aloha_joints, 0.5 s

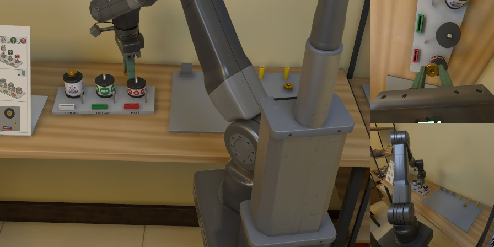R joints -36 44 78 0 58 -65, 537 263 106, 0 -1 -100, 98 19 0, 28. Torso joints 442. Base. Camera -807 298 975, 77 -12 -62, -14 -99 1
[-0.625, 0.770, 1.369, -0.006, 1.007, -1.137, 0.26, 0.442, 0.000, 0.000, 0.000]

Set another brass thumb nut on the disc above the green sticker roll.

[-0.688, 0.888, 1.135, 0.005, 1.117, -1.203, 0.00, 0.442, 0.000, 0.000, 0.000]
